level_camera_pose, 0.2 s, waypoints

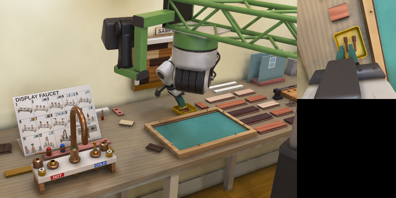R 201 833 1792, 44 88 20, 42 0 -91, 16. Base. Camera 1670, 1 41 91, 100 -3 0
R550708698544588520542500409016 B500500500

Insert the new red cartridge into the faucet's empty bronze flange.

R549700698539589523552500414026
